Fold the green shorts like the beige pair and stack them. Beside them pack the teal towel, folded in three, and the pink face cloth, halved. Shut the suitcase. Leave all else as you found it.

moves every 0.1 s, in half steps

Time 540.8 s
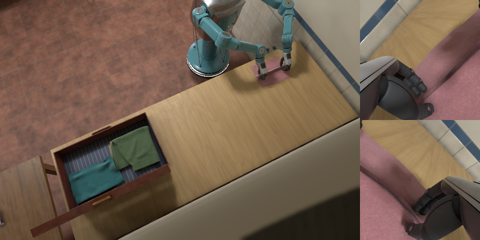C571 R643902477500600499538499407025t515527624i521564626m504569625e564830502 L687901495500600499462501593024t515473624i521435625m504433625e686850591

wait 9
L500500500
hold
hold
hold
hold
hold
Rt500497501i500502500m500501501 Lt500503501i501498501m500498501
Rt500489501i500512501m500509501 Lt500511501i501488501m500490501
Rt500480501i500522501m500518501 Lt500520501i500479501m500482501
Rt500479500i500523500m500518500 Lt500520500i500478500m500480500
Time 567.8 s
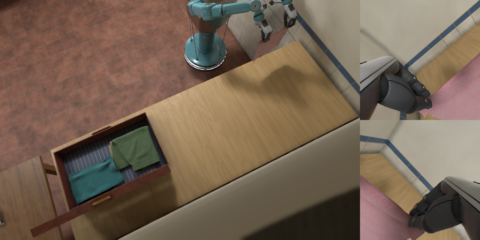C571 R626815491511598484555480419000t516537626i522552626m506550625e538796531 L665815518511598484445520581000t515464626i521449626m506448626e665807609

hold
hold
hold
hold
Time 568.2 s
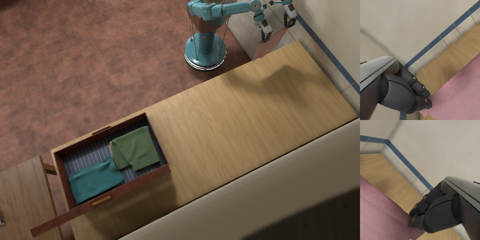C571 R626815491511598484555480419000t516537626i522552626m506550625e538796531 L665815518511598484445520581000t515464626i521449626m506448626e665807609

hold
hold
hold
hold
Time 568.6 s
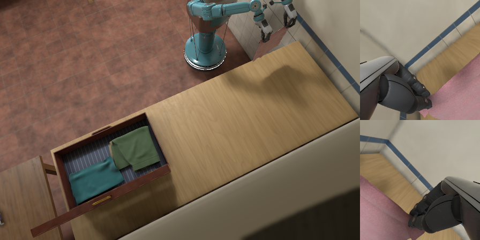C571 R626815491511598484555480419000t516537626i522552626m506550625e538796531 L665815518511598484445520581000t515464626i521449626m506448626e665807609

hold
hold
hold
hold
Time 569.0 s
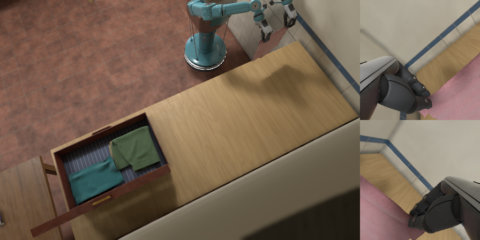C571 R626815491511598484555480419000t516537626i522552626m506550625e538796531 L665815518511598484445520581000t515464626i521449626m506448626e665807609

hold
hold
hold
hold
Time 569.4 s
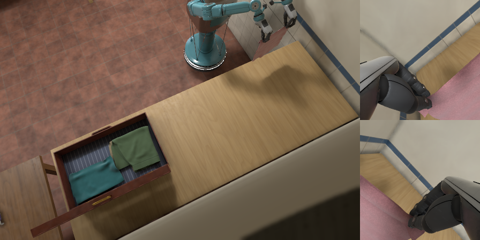C571 R626815491511598484555480419000t516537626i522552626m506550625e538796531 L665815518511598484445520581000t515464626i521449626m506448626e665807609

hold
hold
hold
hold
hold
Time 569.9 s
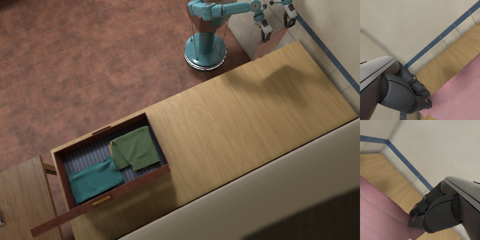C571 R626815491511598484555480419000t516537626i522552626m506550625e538796531 L665815518511598484445520581000t515464626i521449626m506448626e665807609

hold
hold
hold
hold
B501497500
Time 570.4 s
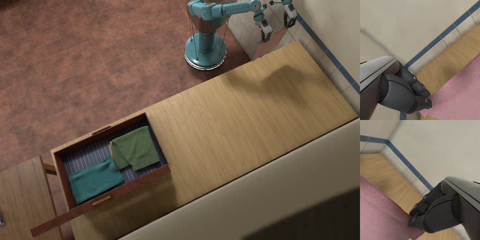C571 R626815491511598484555480419000t516537626i522552626m506550625e538796531 L665815518511598483445520581000t515464626i521449626m506448626e665807609

B501494500
B500490499
B500486499
B501483499
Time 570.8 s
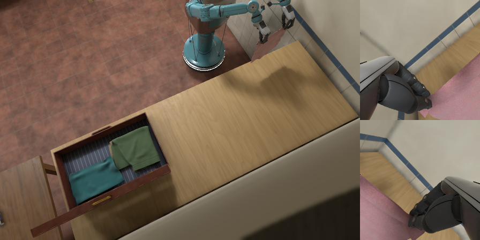C571 R621815488511598484555480419000t516537626i522552626m506550625e535796528 L661815515511598483445520581000t515464626i521449626m506448626e661807606

B501480499
B501476498
B501473498
B502470498
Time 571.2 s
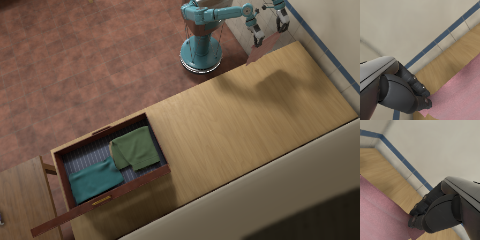C571 R612815481511598484554480418000t516537626i522552626m506550625e526796522 L651815508511598483446520581000t515464626i521449626m506448626e653807599

B502467498
B502463498
B501460497
B501457497
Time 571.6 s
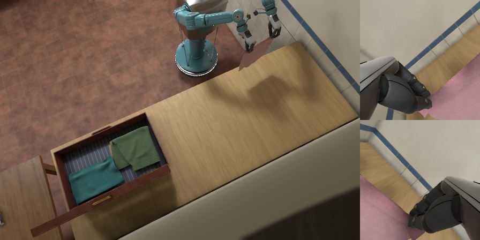C571 R597815471511598483554480418000t516537626i522552626m506550625e512796513 L637815497511598483446520582000t515464626i521449626m506448626e640807589

B502454497
B503452497
B503449497
B502447496
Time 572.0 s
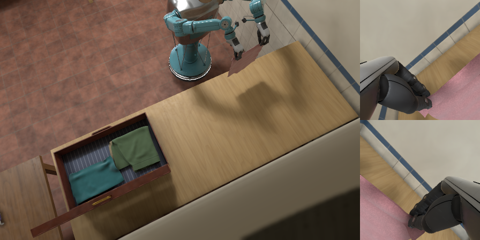C571 R581815459510598483553480418000t516537626i522552626m506550625e494796500 L621816485511598483447520582000t515464626i521449626m506448626e622807575

B502444496
B502442496
B503439496
B503437496
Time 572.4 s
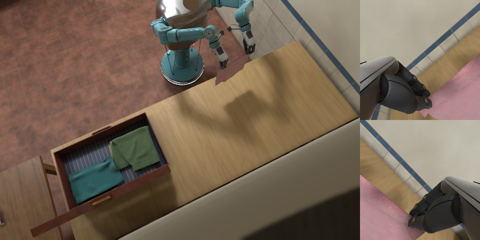C571 R554815441510598483552480417000t516537626i522552626m506550625e471796486 L595815466511598483448520583000t515464626i521449626m506448626e600807559

B503436496
B503434496
B503432495
B503431495
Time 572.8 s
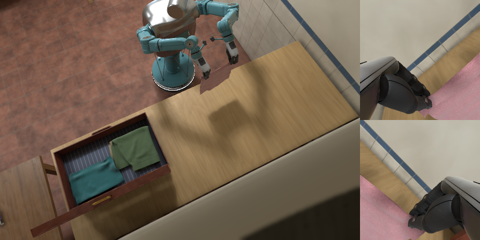C571 R527815423510598483551480416000t516537626i522552626m506550625e445796469 L568815448510598483449520584000t515464626i521449626m506448626e576807541

B503430495
B503428496
B503427496
B503427495
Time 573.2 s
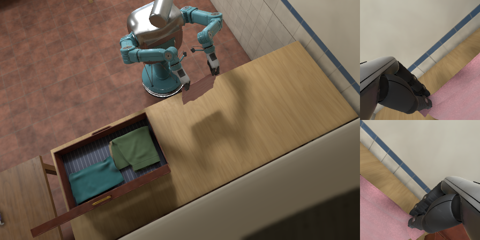C571 R502815407510598483550480416000t515537626i522552626m506550625e417796452 L543815431510598483450520584000t515464626i521449626m506449626e549807522

B503426495
B503426495
B503425495
B503425495
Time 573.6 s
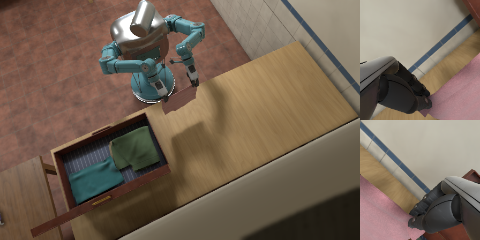C571 R468815385510598483548480415000t515537626i522552626m506550625e388796434 L510815409510598483452520585000t515464626i521449626m506449626e520807502

B503425495
B503426495
B503426495
B504427495
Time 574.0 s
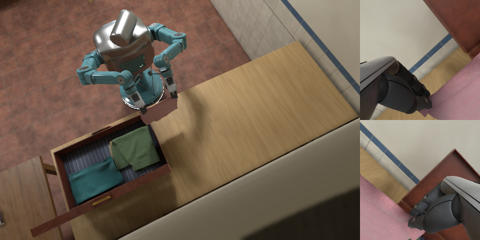C571 R437815367509598483547480414000t515537626i522552626m506550625e358796417 L479815390510598483453520586000t515464626i521449626m506449626e491807483

B504427495
B503428495
B503429496
B503431496
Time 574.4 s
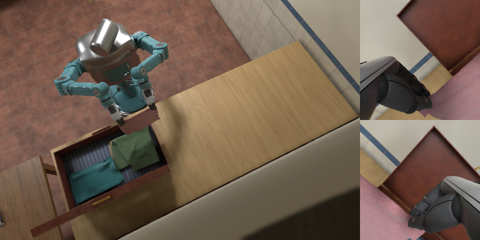C571 R411815352509598483546480413000t515537626i522552626m506550625e329796400 L453815374509598482454520587000t515464626i521449626m506449626e463807464

B503432495
B503434495
B503435496
B502437496
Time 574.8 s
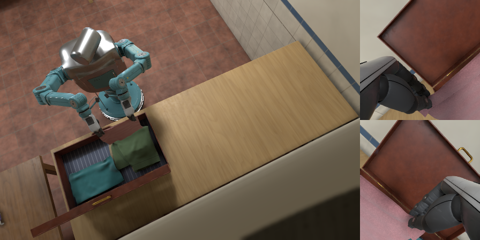C571 R383815336509598482545480413000t515537626i522552626m506550625e301796386 L426815358509598482455520587000t515464626i521449626m506449626e437807448

B502439496
B503441496
B503443496
B502446496
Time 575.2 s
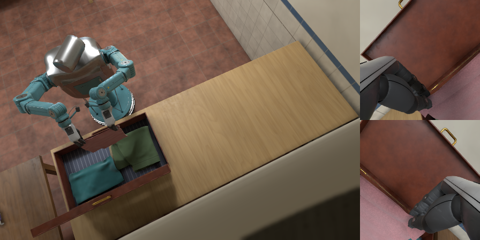C571 R355816320509598482543480412000t515537626i522552626m506550625e277796373 L398816342509598482456520588000t515464626i521449626m506449626e413807433

B502448497
B502451497
B502454497
B502457497
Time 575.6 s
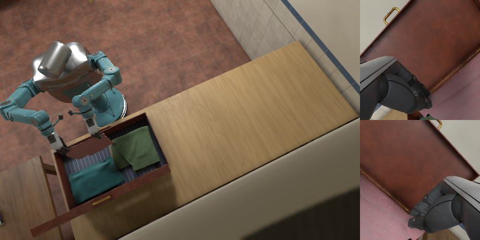C571 R335815310509598482543480412000t515537626i522552626m506550625e256796363 L378815331509598482457520588000t515464626i521449626m506449626e393807422

B502459497
B502462498
B502466498
B501469498
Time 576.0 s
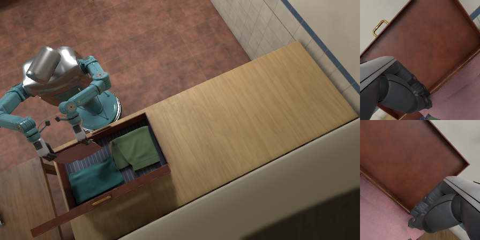C571 R319815301508598482542480411000t515537626i522552626m506550625e241796355 L363815322509598482458520589000t515464626i521449626m506449626e378807413

B501472498
B501476498
B501479498
B501482499
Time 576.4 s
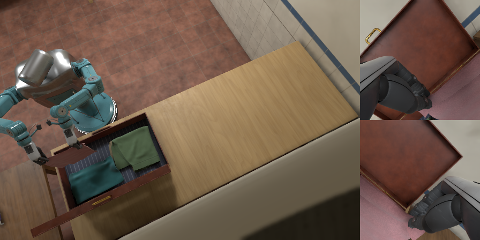C571 R309815296508598482541480411000t515537626i522552626m506550625e230796350 L353815317509598482458520589000t515464626i521449626m506449626e367807407

B501486500
B500490499
B500493499
hold
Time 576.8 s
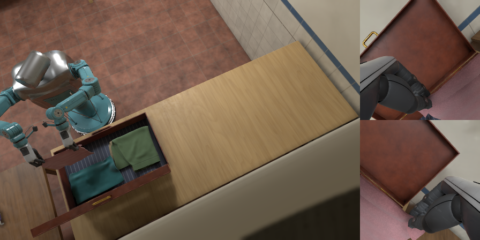C571 R305815295508598482541480411000t515537626i522552626m506550625e225796348 L349815315509598482459520589000t515464626i521449626m506449626e363807404

hold
hold
hold
hold
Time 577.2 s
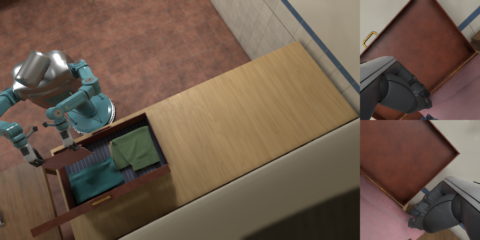C571 R306815295508598482541480411000t515537626i522552626m506550625e225796347 L349815315508598482459520589000t515464626i521449626m506449626e363807404

hold
hold
hold
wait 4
R502508498 L502506498
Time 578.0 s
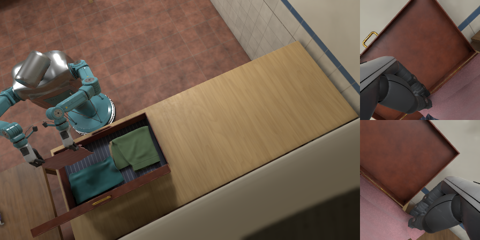C571 R305815295508598482541480411000t515537626i522552626m506550625e225796347 L349815315508598482459520589000t515464626i521449626m506449626e363807404

R502516498502500500500 L502516498502500500500
R504524496 L504526496
R507532495504498502500 L504532496504498502500
R507540495506498503500 L507538495506498503500
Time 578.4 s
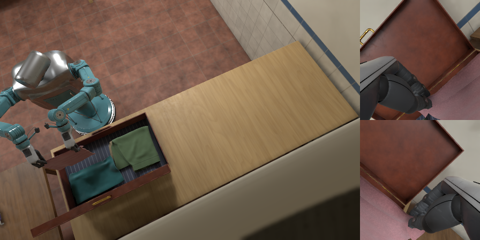C571 R306820294508598484542482411000t515537626i522552626m506550625e226798346 L350820314508598484458518589000t515464626i521449626m506449626e364809404

R507544493506498503500 L507544495506500503500
R507548493506498503500 L509548495506500503500
R509548493506498503500 L509548495506498503500
R509548493506500503500 L507548495506498503500
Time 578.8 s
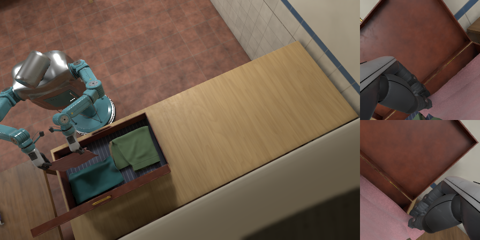C571 R308830293506599488543487411000t515537626i522552626m506550625e227802344 L351830313506599488457513589000t515464626i521449626m506449626e366814403

R509548493506500503500 L507548495506500505500
R509548495508498503500 L506548497508500505500
R505546494508498503500 L504546496508498503500e502512496
R502542496508500503500 L502542496508498503500
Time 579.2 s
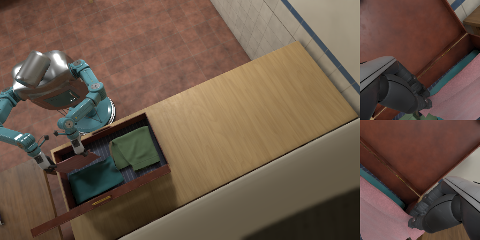C571 R310839292504600493544492411000t515537626i522552626m506550625e229807341 L352839313504600493456508590000t515464626i521449626m506449626e367818402

R500536498506500503500 L500536498506500503500
R500526498504500502500 L500528500506500503500
R500518498504500502500 L502520500504500502500
R500510500
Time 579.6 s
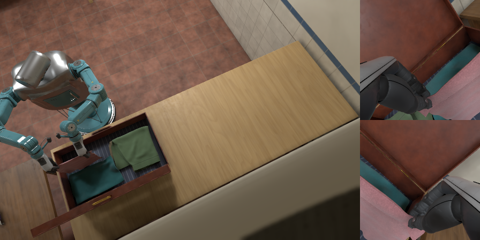C571 R310847291502600497544497410000t515537626i522552626m506550625e230809340 L352847312502600497456503590000t515464626i521449626m506449626e368821401

R500504500 L500502500
hold
hold
hold
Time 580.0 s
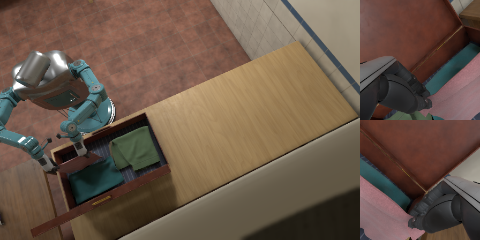C571 R310847291502600497544497410000t515537626i522552626m506550625e230810340 L352847312501600497456503590000t515464626i521449626m506449626e368821401

hold
hold
hold
hold
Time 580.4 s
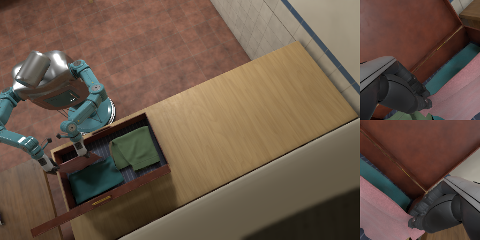C571 R310847291502600497544497410000t515537626i522552626m506550625e230810340 L352847312501600497456503590000t515464626i521449626m506449626e368821401

R502500496 L502500496
R505502492 L505502492502500500500
R505506490502500502500 L505506489
R505508490 L505508490502500502500
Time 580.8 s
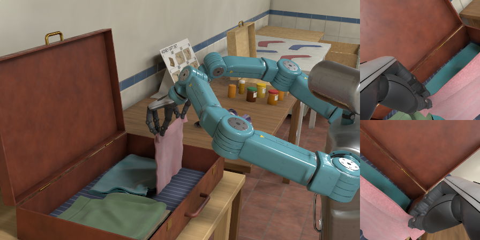C520 R507649690498600501407498536000t515537626i522552626m506550625e599612706 L490649646498600501593502464000t515464626i521449626m506449626e540623571

R494514502499500496500 L494514502499500496500
R498518501498500494500 L498518501499500496500
R506518498498500494500 L506520498498500494500
R513516494498500494500 L513516494498500494500
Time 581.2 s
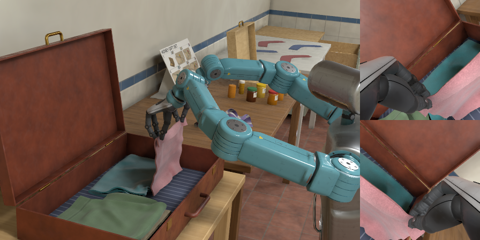C520 R507653690502600499407502536000t515537626i522552626m506550625e598614706 L490653646502600499593498464000t515464626i521449626m506449626e540625572

R519514494498500494500 L517512493498500494500
R519512494496500493500 L517512493496500493500
R517512493496500493500 L517512493496500493500
R517512493498500491500 L517512493498500491500
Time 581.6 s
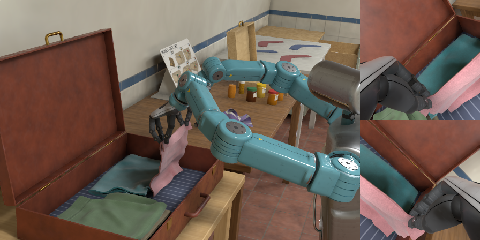C520 R511656689506600497407507536000t515537626i522552626m506550625e599614708 L494656644506600497593493464000t515464626i521449626m506449626e539625571

R517512493498500491500 L517514493498500491500
R516514494496500493500 L517514493496500493500
R516516494496500493500 L516514494496500493500
R517514495498500494500 L514514495496500493500
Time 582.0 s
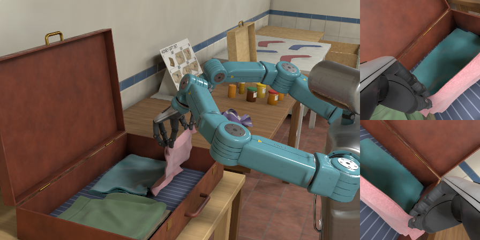C520 R515659687512599495408513536000t515537626i522552626m506550625e599615709 L498659643512599495592487464000t515464626i521449626m506449626e539627569

R516514494498500494500 L516514494498500491500
R514516495498500491500 L516516494498500491500
R513516494498500491500 L514516495498500494500
R513516494496500493500 L514518495498500494500
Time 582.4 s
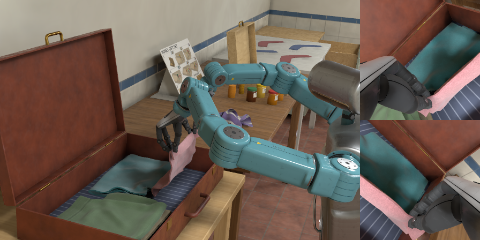C520 R519662686518598493409519536000t515537626i522552626m506550625e600616710 L501662641517598493592482464000t515464626i521449626m506449626e538628568

R514516495496500493500 L513518494496500493500
R514516495496500493500 L513516494496500493500
R512516495498500494500 L512514495498500494500
R510514496499500496500 L510512496498500494500e500500497
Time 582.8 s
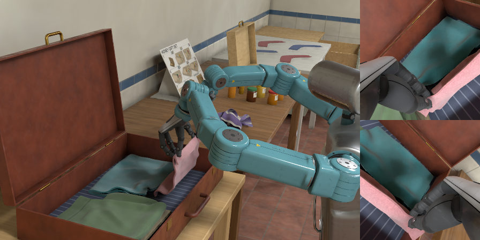C520 R522666685522597491409524535000t515537626i522552626m506550625e600617711 L504666640522597491591476465000t515464626i521449626m506449626e538630568

R509510498499500496500 L507510496e500498497
R506508498499500496500 L504508499499500496500
hold
R500502500
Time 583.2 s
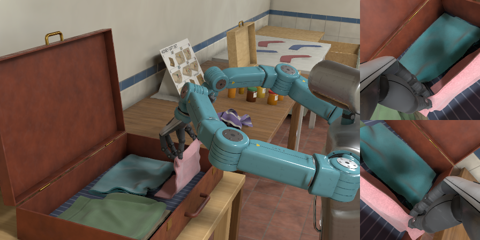C520 R523667684524597490410526535000t515537626i522552626m506550625e600617711 L505667640524597490590474465000t515464626i521449626m506449626e538630568

hold
hold
hold
hold
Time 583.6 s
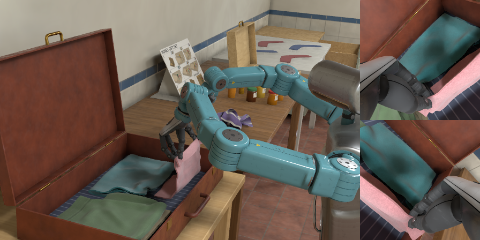C520 R523667684524597490410526535000t515537626i522552626m506550625e600617711 L505667640524597490590474465000t515464626i521449626m506449626e538630568

L502500499
hold
hold
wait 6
R503502500 L503502500
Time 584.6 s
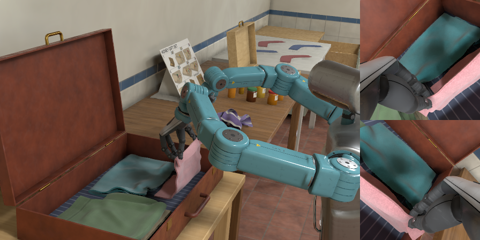C520 R523667684524597490410526535000t515537626i522552626m506550625e600617711 L506667640524597490590474465000t515464626i521449626m506449626e538630567

R504506499500500497500 L504506499499500498500
R507510499498500494500 L506510498499500496500
R510512496498500494500 L510512496498500494500
R512514495496500493500 L512514495496500493500
